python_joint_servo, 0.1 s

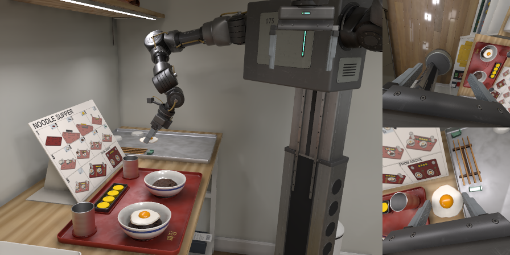R joints 74 62 -121 125 -65 -62 18, 368 -468 919, 38 -37 -85, -70 -72 0, 75. L joints 138 39 -107 139 -70 34 -128, 359 236 1274, 0 0 -100, 66 -75 0, 110. Torso joints 881. Base. Camera 979 696 1324, -56 -79 -26, -82 57 2
right.servo_j([1.285, 1.084, -2.110, 2.188, -1.131, -1.083, 0.306])
right.gripper.move(0.075)
left.servo_j([2.405, 0.673, -1.870, 2.422, -1.228, 0.600, -2.233])
left.gripper.move(0.110)
torso.move(0.881)
base.move(0.000, 0.000, 0.000)

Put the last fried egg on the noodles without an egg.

right.servo_j([1.281, 0.910, -2.108, 2.217, -1.294, -1.110, 0.459])
right.gripper.move(0.071)
left.servo_j([2.405, 0.674, -1.870, 2.423, -1.228, 0.600, -2.233])
